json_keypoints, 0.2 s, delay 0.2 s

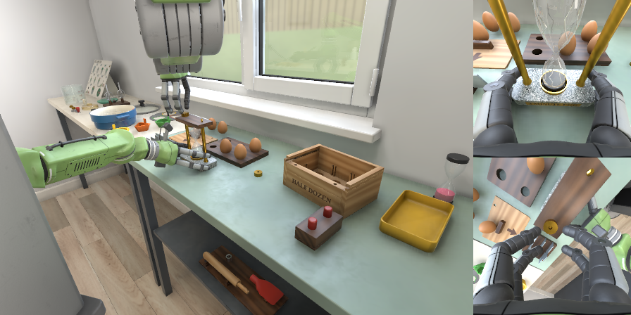R 563 90 189, 0 0 -100, -100 -8 0, 33, tips 18 -25 147, 18 25 147, -18 24 147, -18 -24 146. L 533 40 30, 77 -47 -42, -52 -85 0, 102, tips 18 62 149, 18 -55 151, -18 -73 146, -18 79 144. Base. Camera -190 -322 390, 87 25 -43, 26 -96 -4
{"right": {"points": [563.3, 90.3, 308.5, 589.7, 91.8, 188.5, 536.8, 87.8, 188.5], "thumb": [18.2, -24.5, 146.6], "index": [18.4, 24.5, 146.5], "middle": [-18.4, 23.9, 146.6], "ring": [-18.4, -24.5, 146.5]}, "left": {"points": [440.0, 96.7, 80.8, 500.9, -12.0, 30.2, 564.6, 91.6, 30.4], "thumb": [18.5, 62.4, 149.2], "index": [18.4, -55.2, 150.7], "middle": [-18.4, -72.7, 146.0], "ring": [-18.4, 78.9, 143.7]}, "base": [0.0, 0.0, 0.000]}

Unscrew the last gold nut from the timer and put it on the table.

{"right": {"points": [577.6, 84.7, 307.5, 595.9, 64.7, 187.7, 560.0, 103.4, 187.4], "thumb": [18.1, -24.5, 146.6], "index": [18.4, 24.3, 146.5], "middle": [-18.4, 24.2, 146.7], "ring": [-18.4, -24.1, 146.5]}, "left": {"points": [439.9, 96.8, 80.9, 504.6, -5.8, 30.5, 560.7, 85.3, 30.5], "thumb": [18.5, 59.5, 149.2], "index": [18.4, -40.2, 151.6], "middle": [-18.4, -48.7, 151.0], "ring": [-18.4, 49.0, 151.6]}, "base": [0.0, 0.1, 0.000]}
